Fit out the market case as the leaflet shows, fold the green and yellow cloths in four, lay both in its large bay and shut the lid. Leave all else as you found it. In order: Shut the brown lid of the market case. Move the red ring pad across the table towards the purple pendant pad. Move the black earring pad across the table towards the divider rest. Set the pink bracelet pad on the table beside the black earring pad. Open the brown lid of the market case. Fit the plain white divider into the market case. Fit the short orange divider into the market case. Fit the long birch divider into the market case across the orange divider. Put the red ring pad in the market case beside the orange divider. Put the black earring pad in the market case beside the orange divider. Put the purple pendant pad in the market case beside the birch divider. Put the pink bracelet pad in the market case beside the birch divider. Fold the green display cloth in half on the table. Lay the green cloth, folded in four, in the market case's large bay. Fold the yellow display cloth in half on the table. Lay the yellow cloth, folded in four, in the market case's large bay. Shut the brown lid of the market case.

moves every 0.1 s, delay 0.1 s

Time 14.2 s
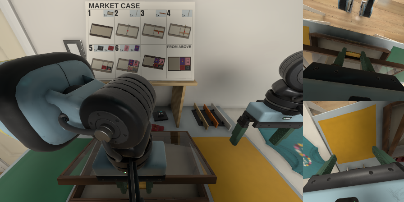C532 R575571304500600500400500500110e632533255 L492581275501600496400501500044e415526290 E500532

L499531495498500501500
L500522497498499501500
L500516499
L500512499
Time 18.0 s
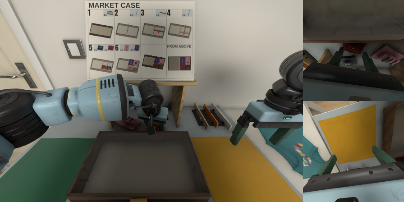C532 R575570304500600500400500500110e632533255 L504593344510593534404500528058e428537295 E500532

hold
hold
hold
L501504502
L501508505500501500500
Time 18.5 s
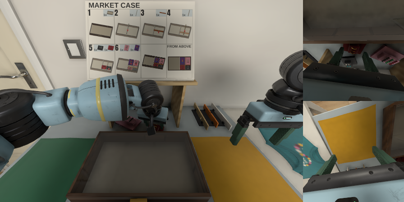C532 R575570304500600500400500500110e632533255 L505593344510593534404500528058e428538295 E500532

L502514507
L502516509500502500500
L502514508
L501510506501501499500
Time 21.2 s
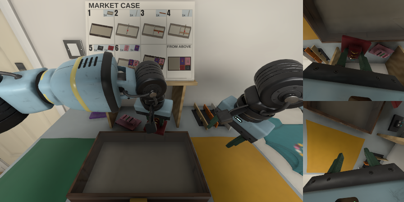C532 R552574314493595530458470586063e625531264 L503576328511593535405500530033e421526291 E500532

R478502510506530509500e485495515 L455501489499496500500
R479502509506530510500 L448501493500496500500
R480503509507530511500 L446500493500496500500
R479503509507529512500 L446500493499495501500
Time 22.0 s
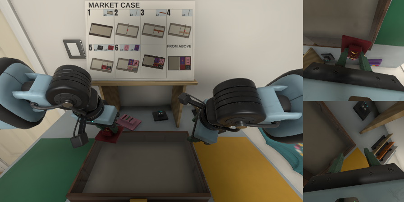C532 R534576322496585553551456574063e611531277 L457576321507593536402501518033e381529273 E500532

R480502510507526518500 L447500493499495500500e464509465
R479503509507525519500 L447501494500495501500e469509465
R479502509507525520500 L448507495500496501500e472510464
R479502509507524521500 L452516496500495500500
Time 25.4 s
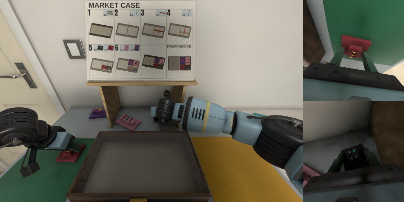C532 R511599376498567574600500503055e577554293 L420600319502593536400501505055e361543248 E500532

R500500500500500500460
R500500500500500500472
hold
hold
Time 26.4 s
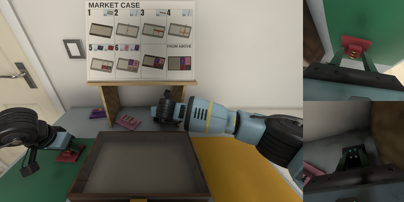C532 R511597371498567574600500503033e580553293 L420600319502593536400501505055e361543248 E500532

R501485468
R500477470e511485498
R500475470e510483498
R500476469e508485498
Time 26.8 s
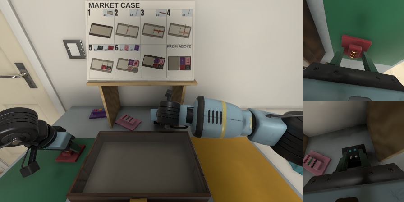C532 R512588357498567575600500503033e586548292 L420600319502593536400501505055e361543248 E500532

R500475470
R501474471
R502478469
R507483468
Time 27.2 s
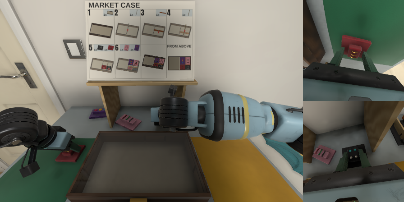C532 R512578343498567575600500503033e590543291 L420600319502593536400501505055e361543248 E500532

R524491473
R541497478e540497482
R549500480e549499475
R550501480e549499470
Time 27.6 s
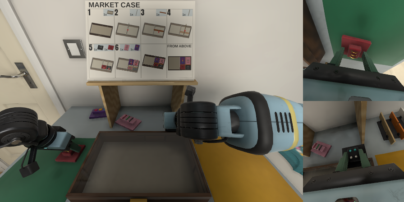C532 R527575332498566575600500503033e605542283 L420600319502593536400501505055e361543248 E500532

R550501481
R550502482
R551504484
R552506487
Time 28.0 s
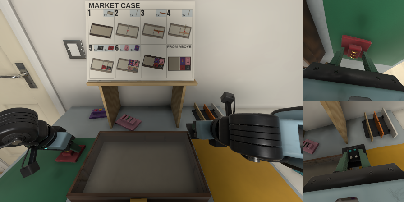C532 R550576324498567575600500503033e626544266 L420600319502593536400501505055e361543248 E500532

R552509490e539504445
R551512492
R551514495
R551516498
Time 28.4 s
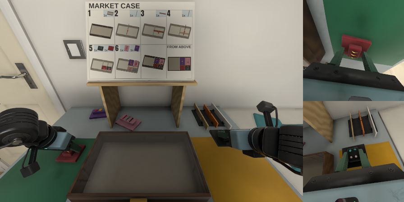C532 R572582321498567574600499503033e640546241 L420600319502593536400501505055e361544248 E500532

R549516499
R544516498
R531517498
R517517499
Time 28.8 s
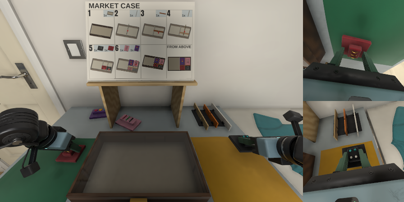C532 R591589320498567574600500503033e645548223 L420600319502593536400501505055e361544248 E500532

R508518500
R503519500
R500517500
R499513500
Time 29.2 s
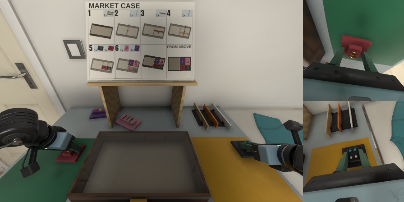C532 R593597320498567574600499503033e645549222 L420600319502593536400501505055e361544248 E500532

R500507500
R500502500500500500522
hold
hold
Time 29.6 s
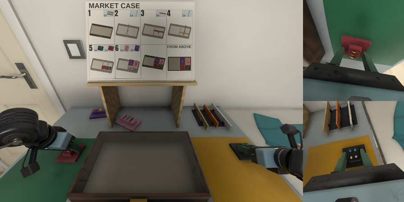C532 R593599320498567574600500503054e645549223 L420600319502593536400501505055e361544248 E500532

R500500500
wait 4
R500494498
R500485496
R499473493
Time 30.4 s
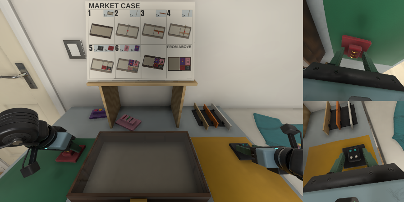C532 R593597319498567574600500503055e645548221 L420600319502593536400501505055e361544248 E500532

R494466491500498500503
R480468496500494501500
R463475503499491501500
R452483509499488501500
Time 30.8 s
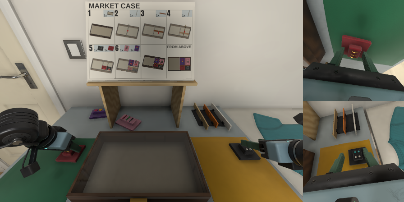C532 R587584317493567574600500509058e645547224 L420600319502593536400501505055e361544249 E500532

R446488512499486501500e491496544
R445490512499486501500e486493547
R445490512500486501500e483494546
R445491511500486502500e480495544
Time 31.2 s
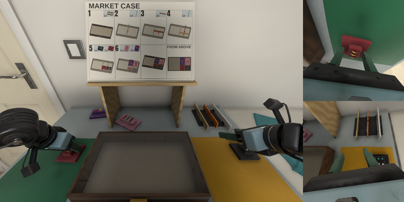C532 R563578322478568570596502529058e639545244 L420601319502593536400500505055e361544248 E500532

R445490511500486502500
R445492511500486502500
R445494512501486502500
R445497512502486502500e472498536
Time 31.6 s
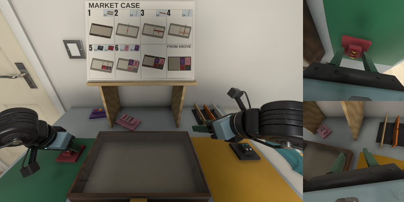C532 R538574327461567563587504549058e628544263 L420600319502593536400500505055e361543248 E500532

R445499511503486503500e471501533
R445501511504487503500e470506531
R445504512505488504500e467506529
R445505512506487504500
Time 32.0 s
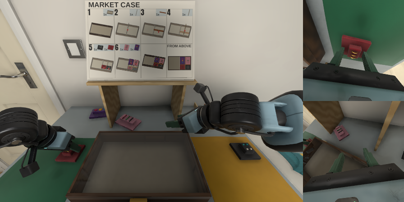C532 R514574332447563557575505566058e614544277 L420600319502593536400500505055e361543248 E500532

R446505512506487504500
R446506511505487504500e464511522
R446505512505488504500e463507520
R450506513505489504500e463507517
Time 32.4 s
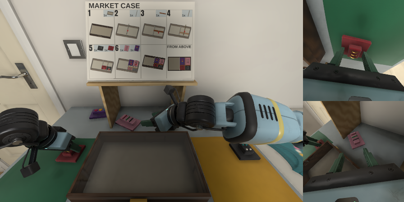C532 R489576337432555549560503580058e597549287 L420600319502593536400500505055e361544248 E500532

R458508516505490503500e467507513
R476517523503494502500e476509508
R493525529e485510504
R502527532e487510503
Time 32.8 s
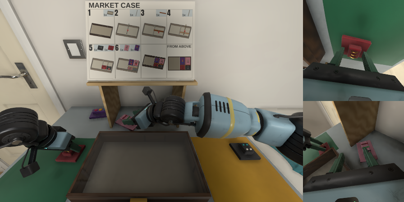C532 R474582346425550543550501587058e586552292 L421600319502593536400501505055e361543248 E500532

R503524530e487509503
R502516524e489506502
R501509516
R501503509
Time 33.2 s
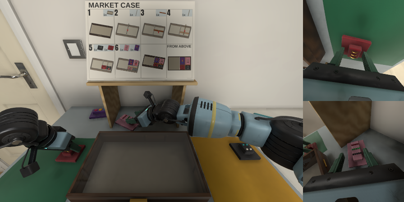C532 R474591357425550543550501587058e580555293 L420600319502593536400501505055e361543248 E500532

hold
hold
hold
R500500500
hold
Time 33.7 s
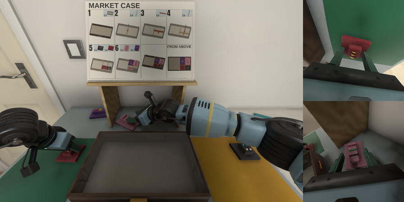C532 R474592359425550543550501586058e580555293 L420600319502593536400501505055e361543248 E500532

hold
R496504502501500500500
R491508504
R487513506
R485515506500499499500
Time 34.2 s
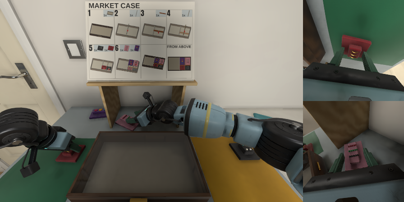C532 R472594360425550544550500586058e576557293 L420600319502593536400501505055e361543248 E500532

R487513506
R490509505501500500500
R495505502
hold
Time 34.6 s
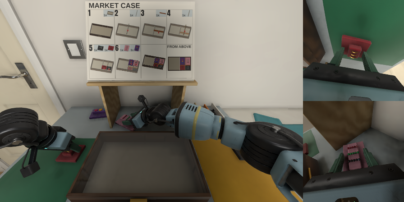C532 R466599362425550543549500587058e570560294 L420600319502593536400501505055e361543248 E500532

hold
R500500500500500500462
hold
hold
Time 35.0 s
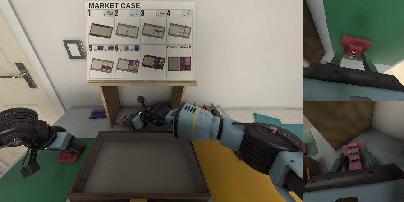C532 R466599362425550543550499587042e570560294 L420600319502593536400501505055e361543248 E500532

hold
hold
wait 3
R500495499 L500494499
R500488496 L500487498
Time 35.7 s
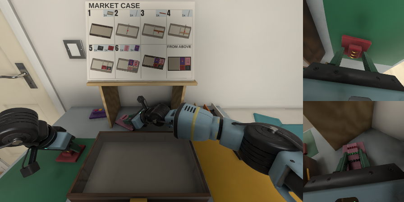C532 R466599362425550543550500587033e570560294 L420599319502593536400501505055e361543248 E500532

R500479488 L500476497
R500474481 L502468494500500500513
R501471479 L509467487498500500500
R500471479e512481500 L518472480496500500500
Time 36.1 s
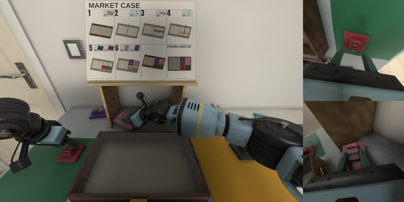C532 R466589356425550544550499587033e575553294 L421589317502593536400501505067e361540247 E500532

R500469484 L528482474495500500500e509487513
R500467488 L535492468493499500500e512485518
R500471484 L539496466492499500500
R500481477 L540497466492499500500
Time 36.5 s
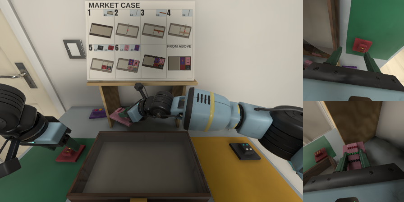C532 R467575349425550544550499587033e579545293 L434581304502596527400501504068e366534255 E500532

R501490471 L541498469492499500500
R506497468500499500500 L542500471492499500500
R523501474500498500500e529498492 L544502473492499500500e535486535
R541500483500497500500 L546503476492499500500e539487535
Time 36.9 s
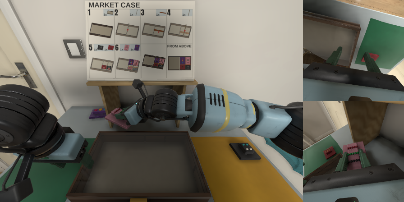C532 R469571336425550543549499587033e588544291 L452581290501599516400501502068e378528269 E500532

R550500487499496500500 L547504479492499500500e544490534
R551501488499496500500 L547506480492499500500e547494532
R550500488500496500500 L547506481492499500500e548497529
R550500488500496499500 L546506481492500500500e548499525
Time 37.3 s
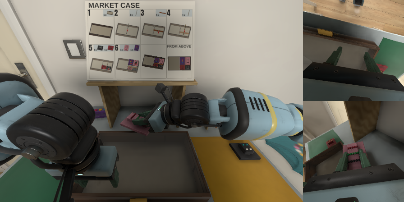C532 R491571330423550539545499589033e608542281 L473583280500600504400500501068e398525283 E500532

R551501488500496499500 L543506483493500499500e544499519
R551500488500496500500 L537505486494499499500
R551500489500496500500 L523507491
R551501489500496500500 L510508496499500500500
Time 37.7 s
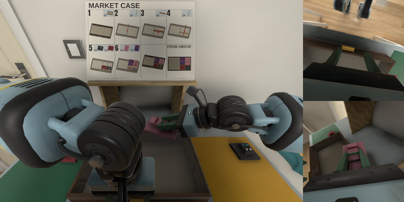C532 R513572325421550535540499592033e626543266 L490586273500600493400500500068e415526290 E500532

R550500488500495500500 L502505499
R551500488500496500500
R551503488500496500500
R549508486500496500500
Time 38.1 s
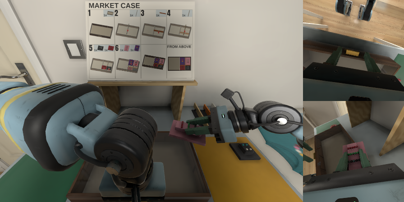C532 R535572319419550530534499594033e638548248 L492588273500600493400500500068e416527290 E500532

R544517484500496500500
R538526482500496500500
R530531482500496501500
R522531485500497501500
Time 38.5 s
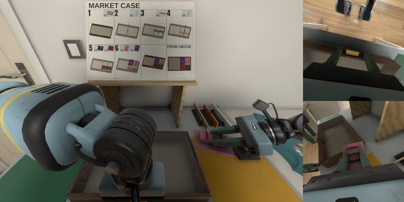C532 R554581311417550525528499596033e643550232 L492588273500600493400500500068e415527290 E500532

R513527490500498500500
R506522495
R503520498
R501519499
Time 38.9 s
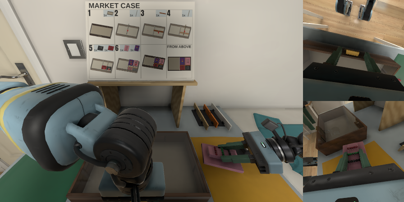C532 R559592307416549523526499597033e644552229 L492588273500600493400500500068e416527290 E500532

R500516500
R500513500
R500507500
R500502500499500500522
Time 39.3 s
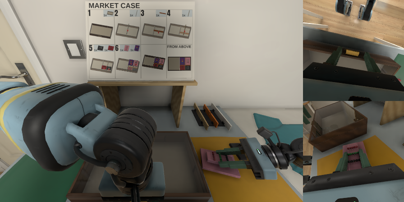C532 R559598307416549523526499597033e643553230 L492588273500600493400500500068e416527290 E500532

hold
hold
hold
hold
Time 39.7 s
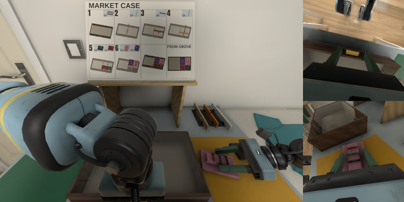C532 R559598307416550522526500597055e643553230 L492588273500600493400500500068e416527290 E500532

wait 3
R502495499 L500506501
R505488499 L500513501
R509477499501499499500 L500515501
R512470499502498498475 L501513502500500500462
